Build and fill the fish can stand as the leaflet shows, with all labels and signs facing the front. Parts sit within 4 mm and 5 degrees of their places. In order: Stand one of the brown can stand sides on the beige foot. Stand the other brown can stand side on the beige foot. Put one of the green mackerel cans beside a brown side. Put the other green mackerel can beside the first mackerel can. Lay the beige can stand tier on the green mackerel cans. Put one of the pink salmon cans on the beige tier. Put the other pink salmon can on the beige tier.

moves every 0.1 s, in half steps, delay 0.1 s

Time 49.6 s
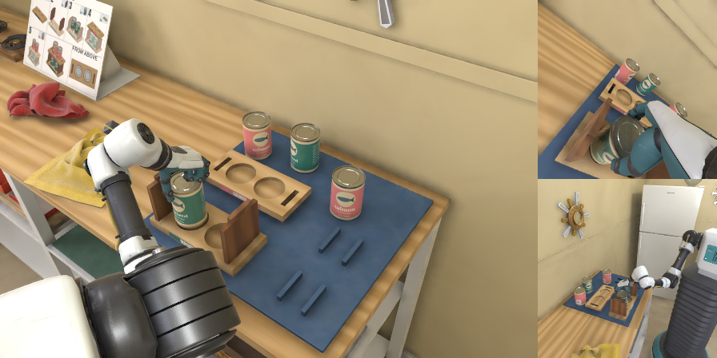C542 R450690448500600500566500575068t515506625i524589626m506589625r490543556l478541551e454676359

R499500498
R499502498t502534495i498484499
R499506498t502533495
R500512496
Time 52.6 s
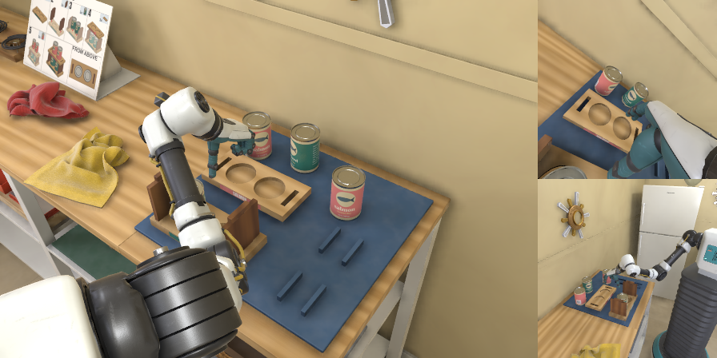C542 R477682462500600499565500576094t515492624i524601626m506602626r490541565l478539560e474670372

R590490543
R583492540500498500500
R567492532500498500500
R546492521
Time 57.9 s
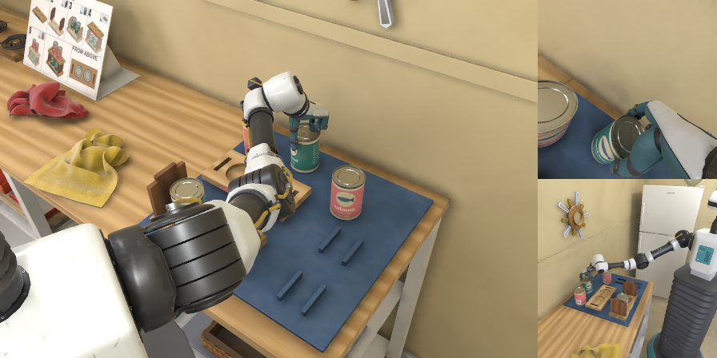C542 R519698501500600500560500580073t515503625i524591626m506592626r490540566l478539560e494653400

Rt501516500i499494500m500492499r500500498l501500498
Rt502532497i499486500m500485498r500500497
Rt502541492i499480499m500480496l501500497
R500492496i499480499r500500497
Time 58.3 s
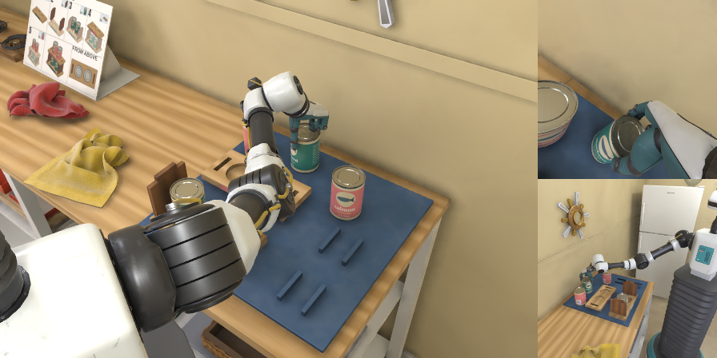C542 R519698501500600500560500580068t515507625i524590626m506590625r490540564l479539558e494653400

R500472496500498500500t502541491i498477498m500477496r500500497l501500498
R497446495500496500500t502540491l501500498
R492418486502492499500t502539492i498479499r500500497l500500498
R482406471502488499500t502536493i498481499m500480496l500500498
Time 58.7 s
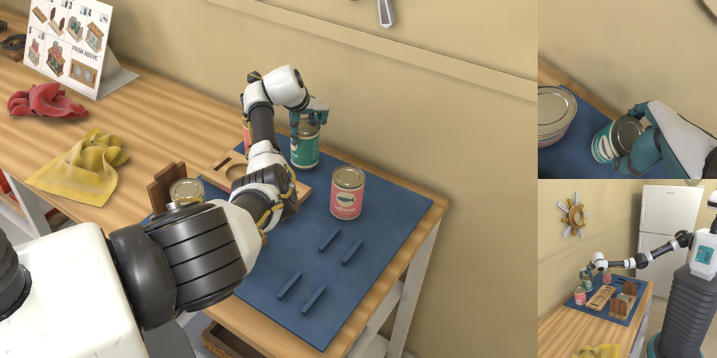C542 R518692501500600499559500581067t515507625i524589626m506590625r490540561l479540555e495653400

R466430448500484500500t501531495i498484499m500483497r500501497l500500498
R451466432500482500500t501526497i499487500m501486498l500501498
R441490419498480501500t501522498i499489500m501488499r500501498l500501498
R436492415498478501500t501520498i499490500m501489499r500501498
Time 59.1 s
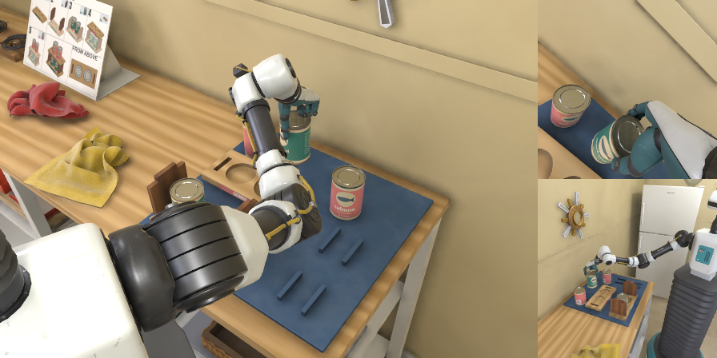C542 R510681490501600500549499587068t515507625i524589626m506590625r490541558l478540553e505658393

R434494412498478501500t501524498i498488500m500487499l500501499
R434496412501480502500t501529496i498486500m500484498r500501499l500501499
R433496410501478502500t502534495i498483499m500482497r499502499
R434496412498478501500t502536494m500482497
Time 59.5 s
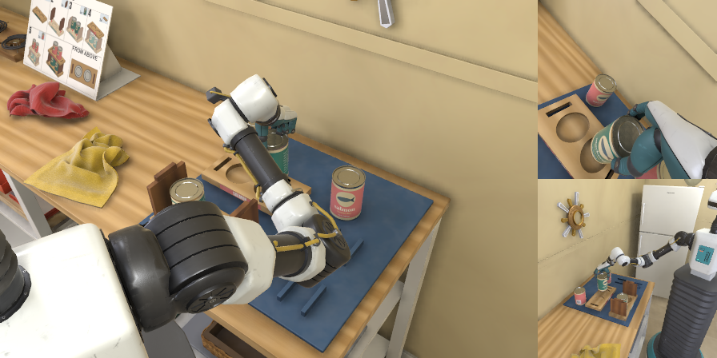C542 R496682471501600501534499594068t515506625i524589626m506589626r490542556l478541551e515665380

R434496412498478501500
R434496412498478501500t502535494
R432496413498478501500t502533495i499484499m500483497
R433496414498480501500t501531496i499485500m500484498
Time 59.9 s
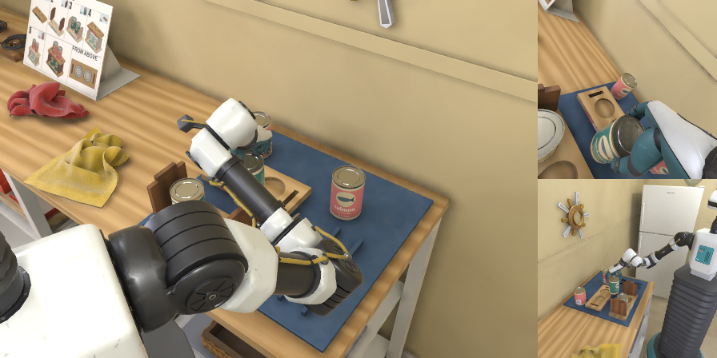C542 R483682452501600500518500598067t515507625i524589626m506589625r489543556l478542551e520669370

R435502418500480500500t501529496i499486500m500485498
R438512423500480500500t501528497i498487500
R457526445498486501500t501527497m501486498
R479536473
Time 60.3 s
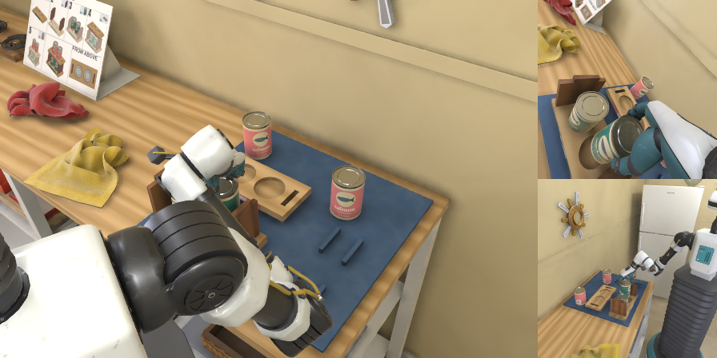C542 R470684435500600500504500600068t515506625i524589626m505589626r489543556l478542551e507681359

R493526493t501529497m501485498
R497510499t501530496i498486500
Rt501532495i498484499m500484497
Rt502534494m500483497
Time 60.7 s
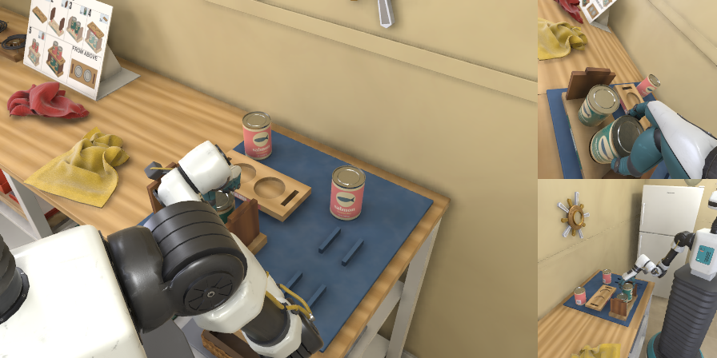C542 R469690434500600500503500600068t515506625i524589626m506589625r489543556l478542551e503685352

hold
Rt502533495
Rt501531496i499485500m500484498
R496494500t501528497i499486500m500485498
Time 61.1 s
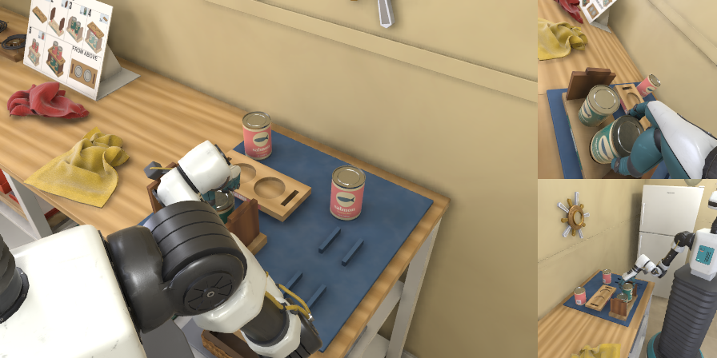C542 R468690434500600500503500600067t515507625i524589625m506589625r489543556l478542551e503685352

Rt501526497i499488500m500486498
Rt501525497m501487498
hold
hold
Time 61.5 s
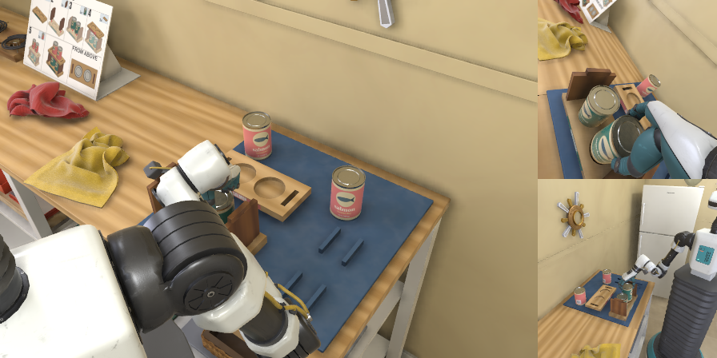C542 R468690434500600500503500600068t515506625i524589626m506589625r489543556l478542551e502685353

R497496499502498499500
R497500499
R499502498
R499502498502498499500
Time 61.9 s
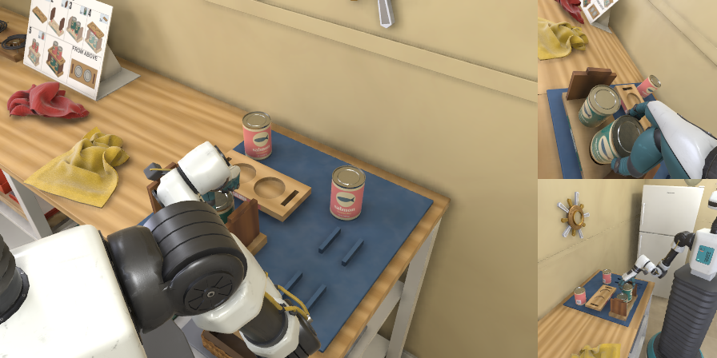C542 R468690434500600500502500600068t515506624i525589626m506589625r489543556l478542551e502685352

R499504498
R499508498
R496514498
R496516498
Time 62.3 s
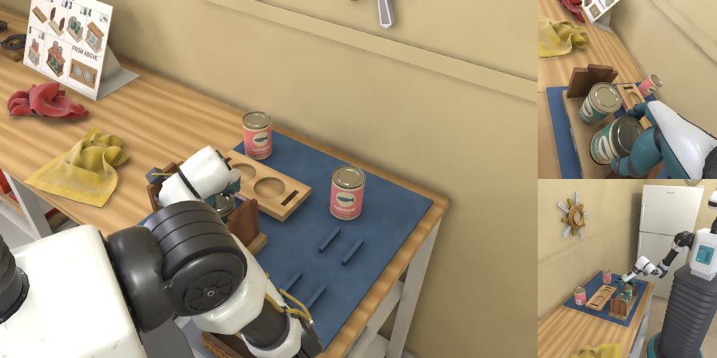C542 R469693434501600501501499600068t515506624i525589626m506589625r489543556l478542551e503685350

R497514499
R497506499
hold
hold
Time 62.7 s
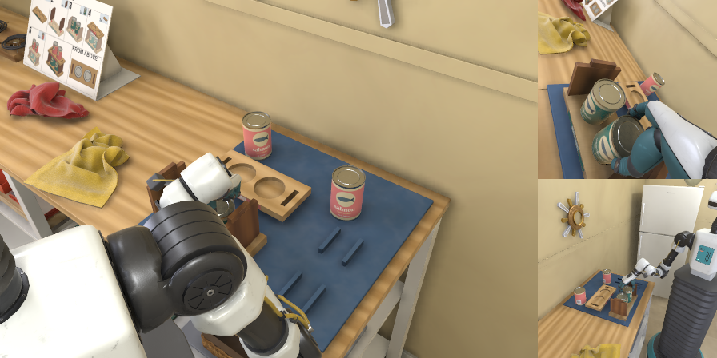C542 R468696434501600501501499600068t515506624i525589626m506589625r489543556l478542551e502686348

Rt501513499i499494500m500493499
Rt500499500i500499500m500499500
R497494499t500498500i500502500m500502500
Rt500496500i500504500m500504500
Rt500489500i500511500m500510500r500499502l500499501
Ri499508500m500508500r501497503l500500503
Rt500494500i499504500m500504500r500498506l500499503
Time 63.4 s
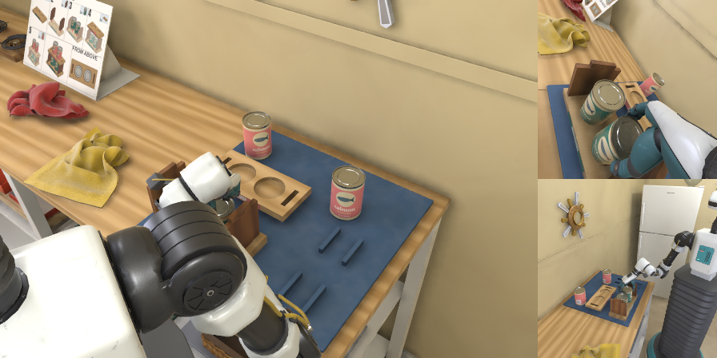C542 R468695434501600501501499600079t515500624i525595626m506594626r490543556l478541551e502686348

Ri499499500r500499504l501498506
Rt500502500r500500503
R499500498r500500502l500500503
Rr500500502l501500502
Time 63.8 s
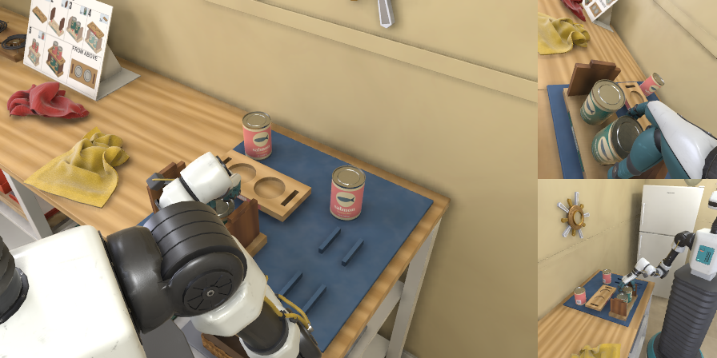C542 R468696434501600501501499600089t515494624i524598626m506599626r490541562l478539557e502686348

Rr500500502
Rr500500502l501500501
Rr500500502l500500501
R497486499500498500500t500512500i500489500m500489500r500500502
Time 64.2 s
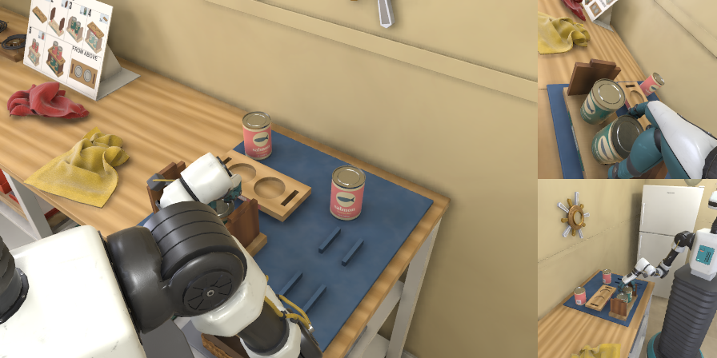C542 R468696434501600501501499600088t515495624i524598626m506599626r490540564l479539559e503686348

R497464499500496500500
R497436499500492500500t500511500i500490500m500489500
R498412501500488500500t500502500i500502500m500496500
R502410508500484500500t500512500i499495500m500494499r500500499l500500499
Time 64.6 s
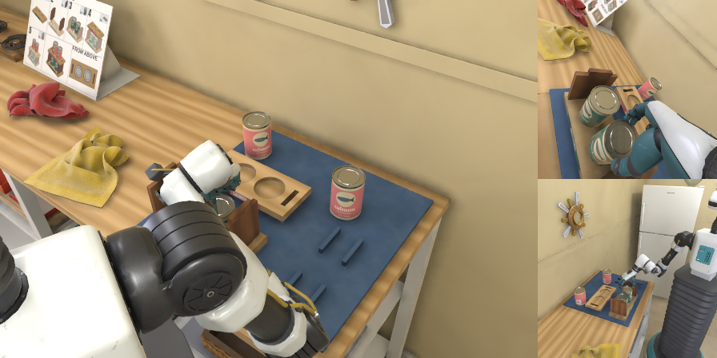C542 R468687434501600501497499600066t515506624i524588626m506588626r490540566l478539560e506684353

R507438519500480500500t500513500i500494500m500494499r500500497l500500498
R510462527500476500500t500503500i500498500m500496500r500500501l501500500
R512488539498472501500t500508500i500490500m500488501r500500501
R516518553498466501500t500502500i500489500
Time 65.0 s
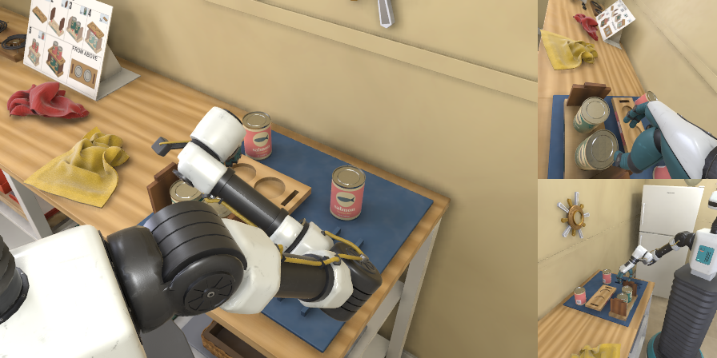C542 R471675439501600501481499598053t515515625i524585626m506582625r490540565l479539559e526667366

R520538563498464501500t500503500i500490500m500495500
R522546566499464503500t500503499i500494499m500497499
R522550571501464502500t500503500i500497500
R525548571503464501500t500503499i500496499m500497499
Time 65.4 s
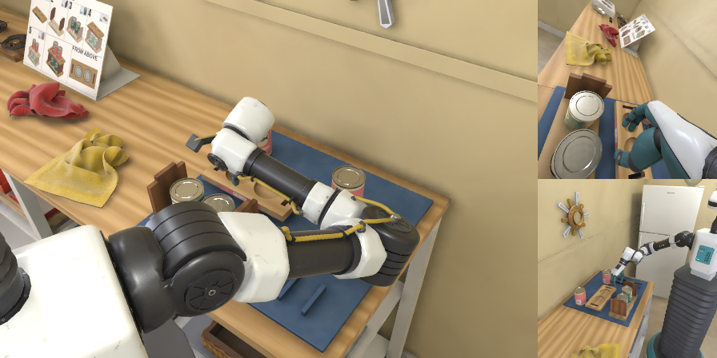C542 R476683452501600499456501590038t515520624i523573625m506573625r490540566l479539559e539650370

R527550570501464502500t501518496i499489498m500491497r500500498l500500498
R527548568500464500500t500502500i500498500m500499500r500500501l499500500
R525548567502464499500t501510498i500496499m500496499r500500499l500500499
R524546565502464499500t499492502i501506501m500504502r500500501l500500501
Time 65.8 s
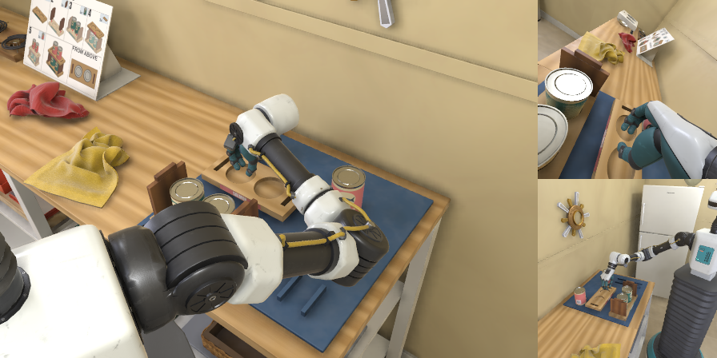C542 R483694467500600499433501575023t515529623i523567625m506568624r490540565l478539559e529657376

R519542550503470501500
R511536529502480499500
R505524511502490499500
R501508502
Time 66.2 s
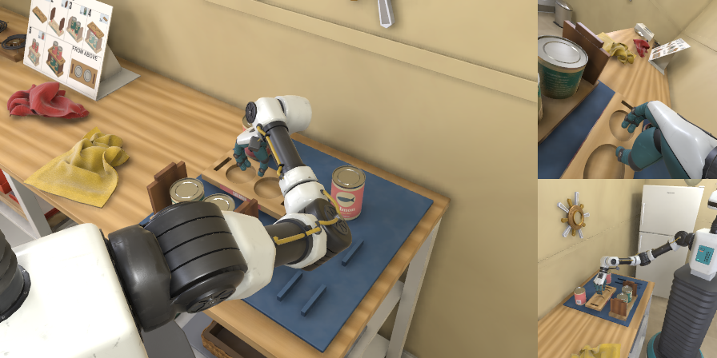C542 R486703477500600499420500561032t515523624i524571625m506571625r490540566l479539559e516660385

hold
hold
R501496497
hold
hold
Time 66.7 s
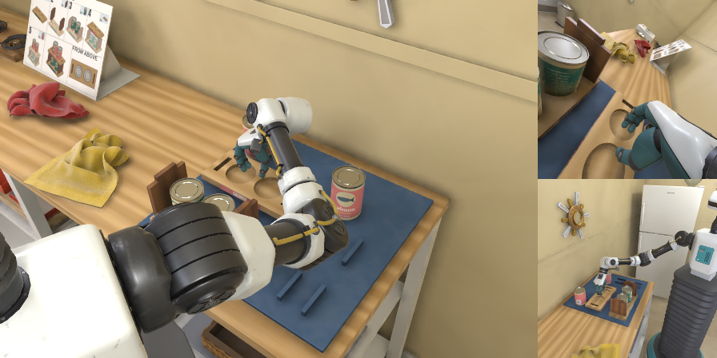C542 R486704477500600500420500560033t514523624i524571625m506571625r490540566l479539559e515660385

R500494496
hold
hold
hold
R499516498
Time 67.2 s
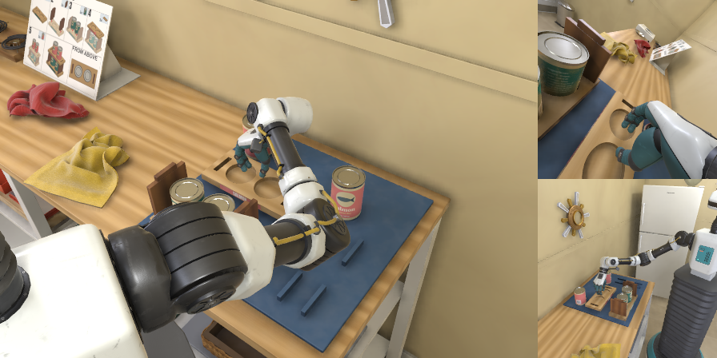C542 R487704477500600500420500560033t515523624i524571625m506571625r490540566l479539559e515660385

R499534498
R498540497
R499532498
R500518496
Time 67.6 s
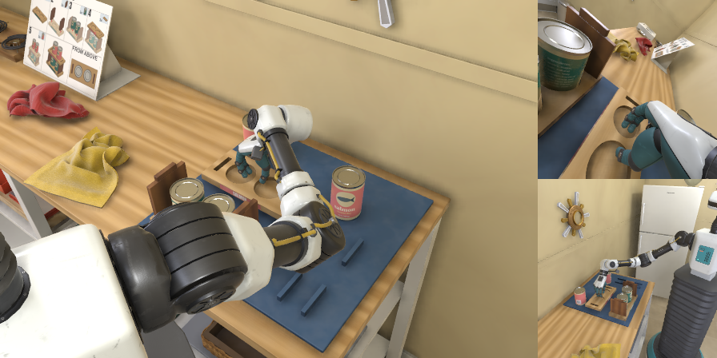C542 R487710477500600500420500560033t515523624i524571625m506571625r490540566l479539559e513662385

hold
hold
R499500498t501499500
hold
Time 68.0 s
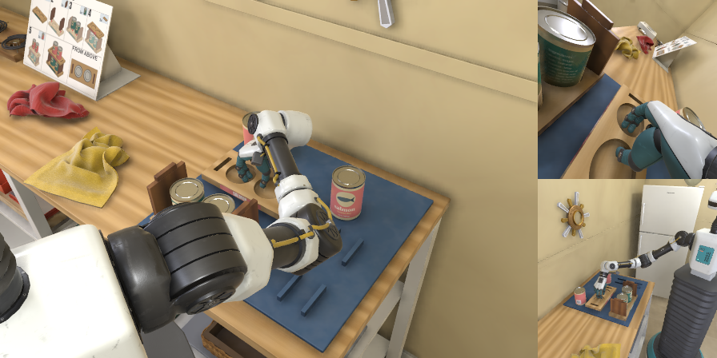C542 R487713477500600500420500560033t515523624i524571625m506571625r490540566l479539559e512663385

hold
Rt500504500i500495500m500495500
hold
Ri500495500m500495500
Rt500505500i500495500m500495500
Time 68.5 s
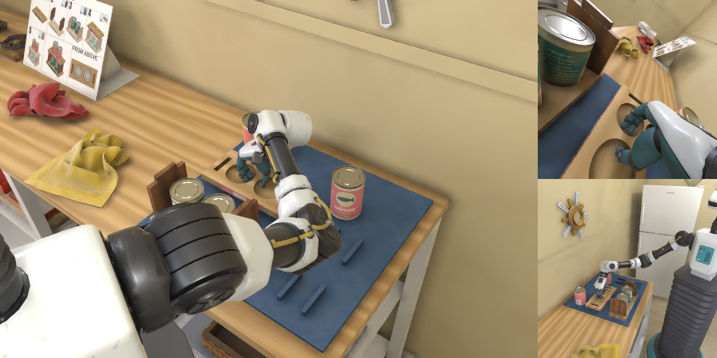C542 R487713477500600500420500560029t515524624i524568625m506567625r490540566l479539559e512663385

Ri500495500m500495500
Rt500505500i500495500m500495500
Rt500505500i500499500m500500499
Rt500506500m500501500
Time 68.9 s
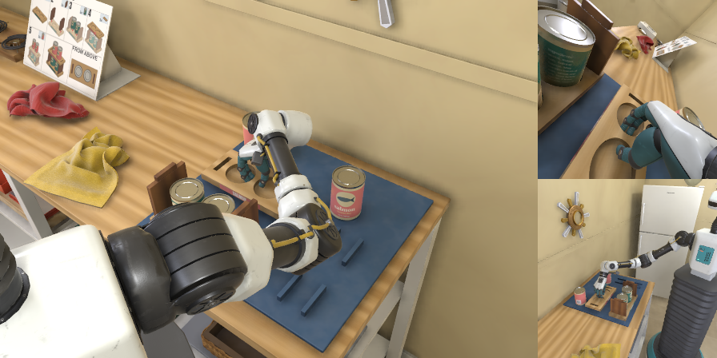C542 R487712477500600500420500560021t515527625i524563626m506563626r490540566l479539559e512663385

Rt500506500
Rt500507500
Rt500507499
Rt500508499
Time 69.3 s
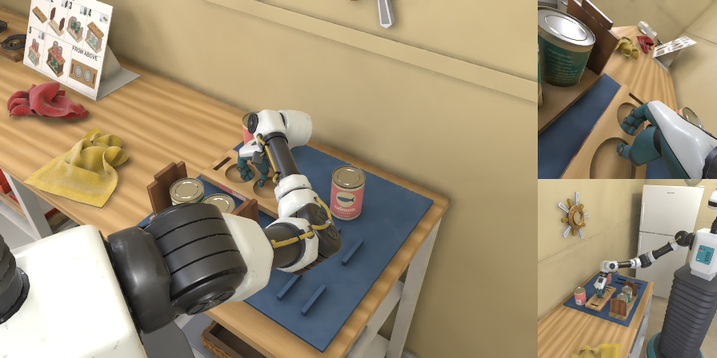C542 R487712477500600500420500560020t515530625i524565626m506565626r490540566l479539559e512663385

Rt500508499
R498500497
Rt500506500
Rt501505499i499495499m500496499
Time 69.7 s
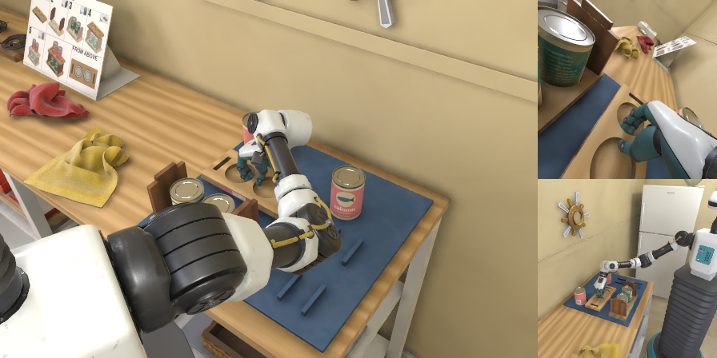C542 R487712477500600500420500560014t515536625i524565626m506565626r490540566l479539559e512663385

Rt501512496i498491498m500492497r500500498l500500498
Rt502519491i498487496m499488495r500500497l501500497
R499496498t502521491
R499476498t502522491i498487496m499488495r500500497l501501497
R501448497r500500497
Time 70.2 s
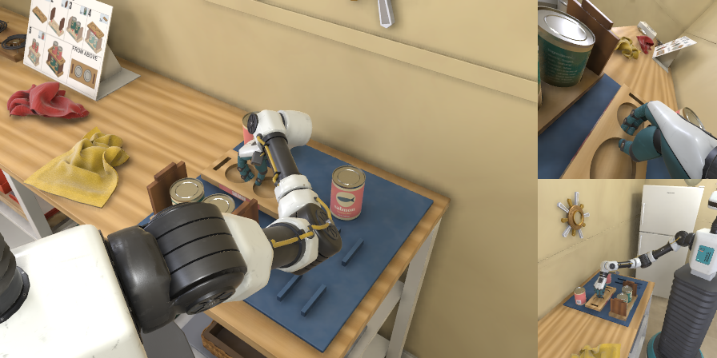C542 R487712477500600500420500560011t515537624i524563626m506563625r490540563l479539557e512663385

R499416498l500500498
R497396495t503522491m500489496r500500497l500500498
R492388486
R484394477r500501497l500501498
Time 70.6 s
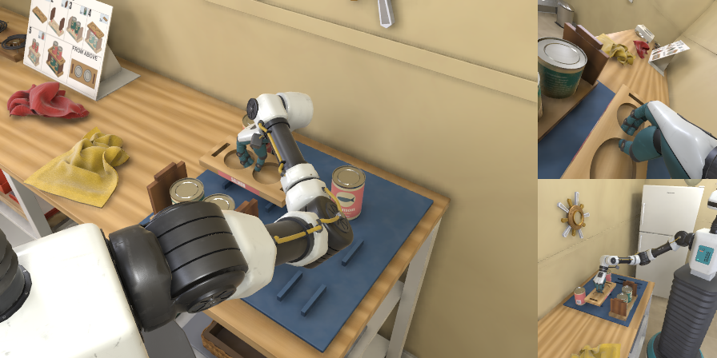C542 R487698477500600500420500560010t514537624i523563626m506563625r490540560l479540554e518658385

R470410460
R456426440
R444446424i499489496r500501498l500501498
R437462417
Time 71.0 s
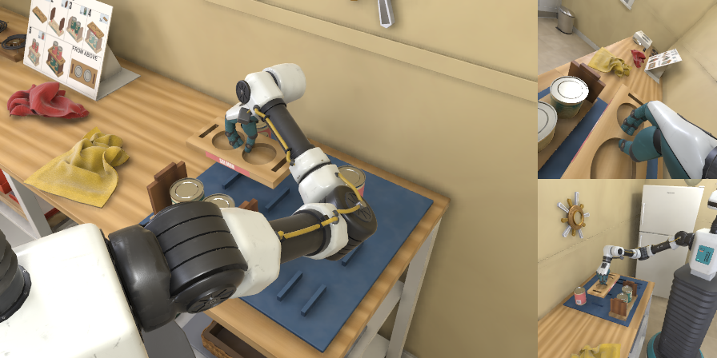C542 R481679469500600500420500560010t515537624i523563626m507563626r490541558l479541552e527652383

R435472413
R436476415r499502499
R439486420
R444498429
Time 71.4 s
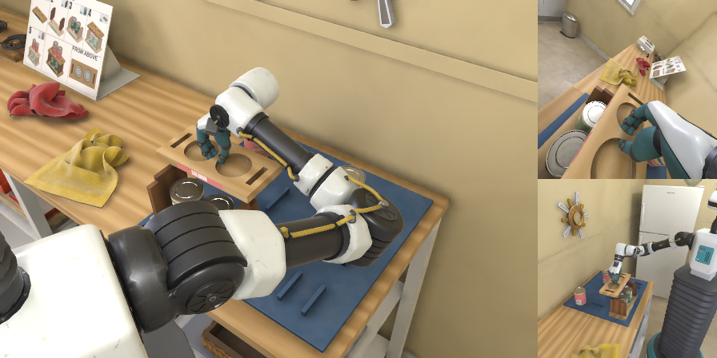C542 R468673451500600501420500560010t515537624i524562625m507563626r490542556l478542551e535648378

R464518456
R482530483
R492522495
hold
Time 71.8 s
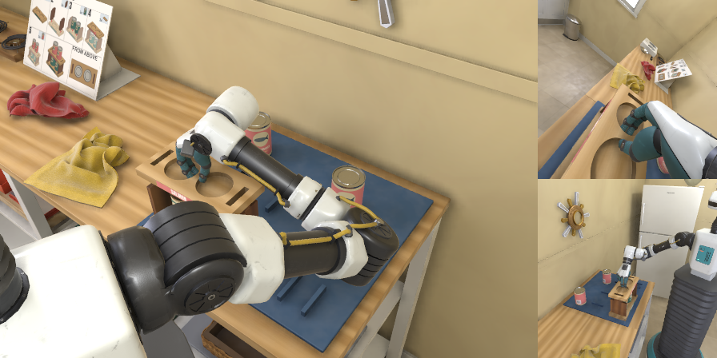C542 R460677441500600500420500560010t515537624i524562625m507563626r490543556l478542551e532656374

hold
hold
hold
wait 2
R496496500
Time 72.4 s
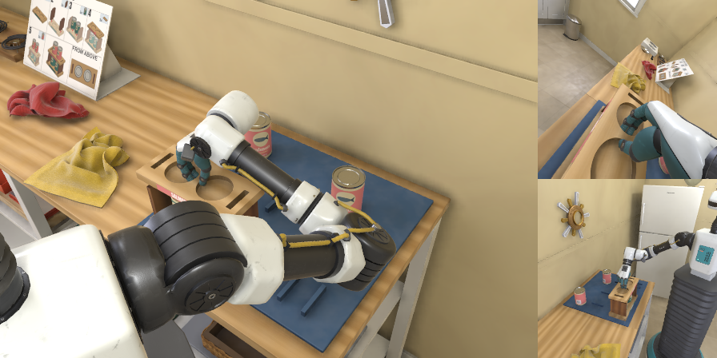C542 R460678441500600500420500560010t515537624i524562625m507563626r490543556l478542551e532657373

hold
hold
hold
R496496498
R498500497502502499500
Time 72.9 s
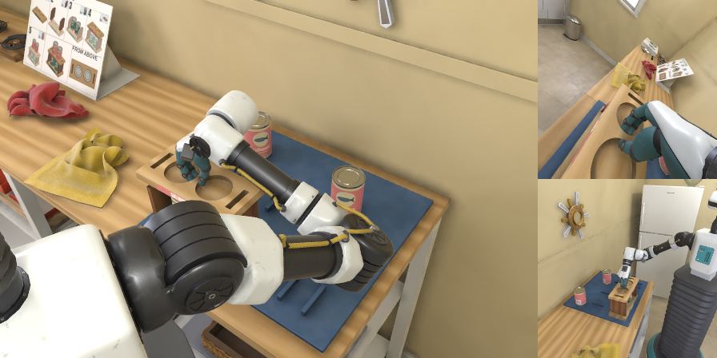C542 R459678441500600500420500560010t515537624i524562625m507563626r490543556l478542551e531657373

R498502497504502500500
R497502495
R498500497502502499500
R497502499
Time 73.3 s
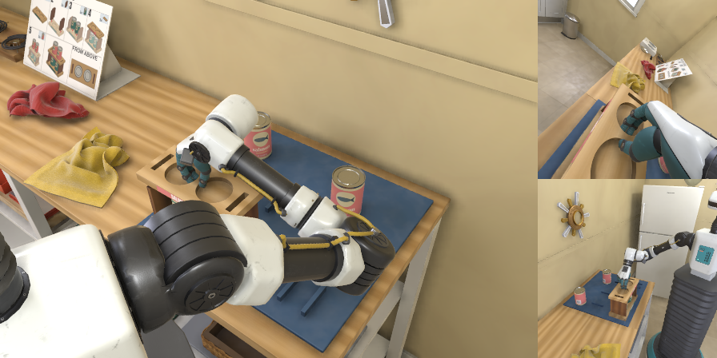C542 R459679441500600502421499561010t515537624i524562625m507563626r490543556l478542551e531658372

R497504499
R498502501
R498502501
R497504499
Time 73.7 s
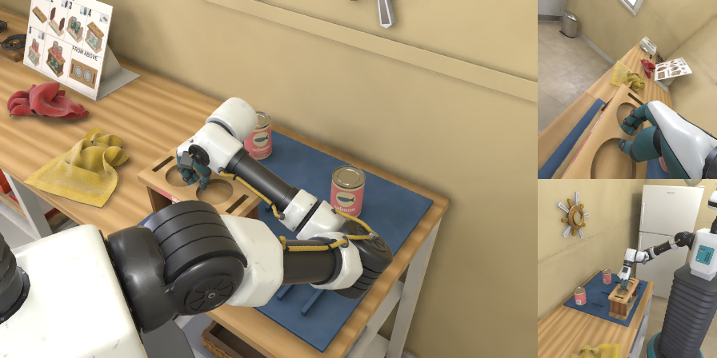C542 R460681441500600502421499562010t515537624i524562625m507563626r490543556l478542551e530659371

R496502498
hold
hold
R496498498
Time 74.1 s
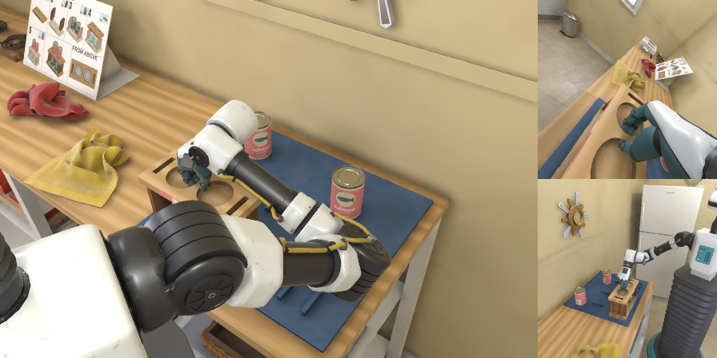C542 R460682441500600502421499562010t515537624i524562625m507563626r490543556l478542551e530661371

R496502498
R497504499
R497504499
hold
